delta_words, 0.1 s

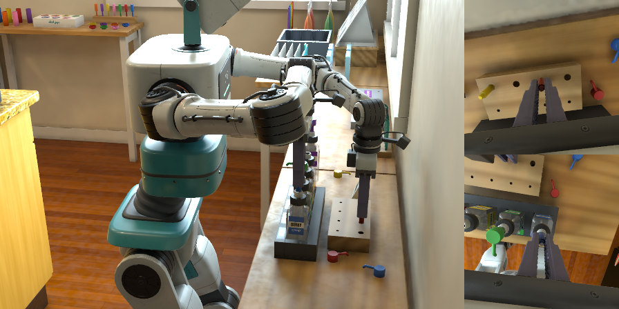R 145 624 1345, 1 100 0, -20 0 -98, 11. L 312 742 1410, 0 100 0, -20 0 -98, 12. Base. Camera 815, -1 38 92, 100 2 0

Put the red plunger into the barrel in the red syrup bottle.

R left 1 down 15 near 1 tipaway 0 close 4 L right 0 tipaway 0 close 5 B500500500
